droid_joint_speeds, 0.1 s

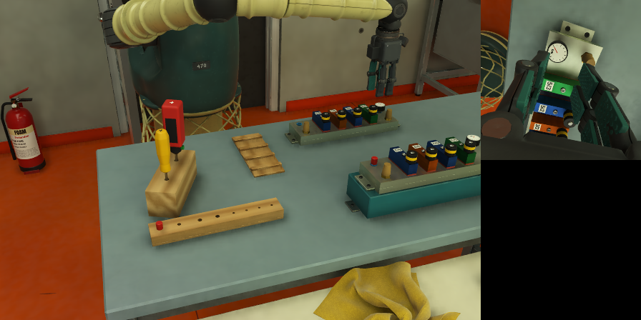R joints 111 -19 82 75 113 81 2, 548 460 120, 0 0 -100, 100 -3 0, 38. Torso joints 555. Base. Camera 1681 -320 677, -82 25 -52, 30 95 -2

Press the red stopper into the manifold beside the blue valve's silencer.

[0.01, 0.38, -0.03, 0.27, -0.03, 0.02, -0.11, 0.75, 0.001, 0.000, 0.000, 0.00]
